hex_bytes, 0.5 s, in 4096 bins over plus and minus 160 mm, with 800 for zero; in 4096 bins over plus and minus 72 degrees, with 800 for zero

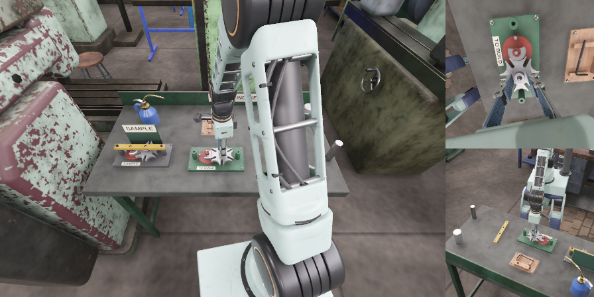R -4 613 479, 0 100 0, -17 0 99, 35. Base. Camera 678, 0 78 62, 100 0 0

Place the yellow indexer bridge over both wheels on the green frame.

6247F76C07FE800893BED800800800
